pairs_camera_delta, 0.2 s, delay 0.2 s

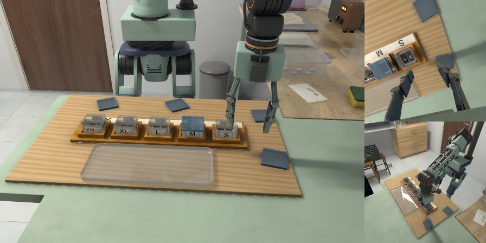R 158 0 697, 0 82 57, 98 12 -17, 70. Base. Camera 492, 0 -83 -56

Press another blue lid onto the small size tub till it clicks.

position x=+64 y=+48 z=-4 rotation rx=-0.3 ry=+4.0 rz=+2.5 | base forward=+0 left=+0 turn_left=+0.0
